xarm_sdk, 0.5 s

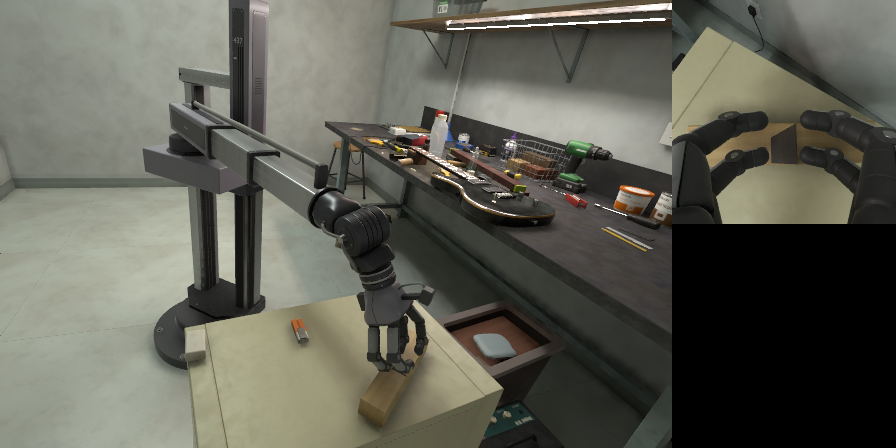R 516 965 55, 7 50 -86, 99 -13 0, 26, tips 18 -20 131, 18 21 131, -18 22 130, -18 -22 130. Camera 1011 1003 520, -84 -35 -42, -43 90 11
arm.set_servo_cartesian([516.0, 964.6, 54.7, 179.8, -30.5, 82.5])
arm.set_gripper_position(173)
arm.move_thumb(18.4, -20.3, 130.8)
arm.move_index(18.4, 21.4, 130.9)
arm.move_middle(-18.4, 21.8, 130.4)
arm.move_ring(-18.4, -22.0, 130.4)

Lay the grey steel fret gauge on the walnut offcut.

arm.set_servo_cartesian([522.1, 886.2, 67.3, 180.1, -36.1, 66.9])
arm.set_gripper_position(82)
arm.move_thumb(18.4, -16.4, 129.8)
arm.move_index(18.4, 11.7, 128.8)
arm.move_middle(-18.4, 13.0, 128.9)
arm.move_ring(-18.4, -13.2, 128.9)
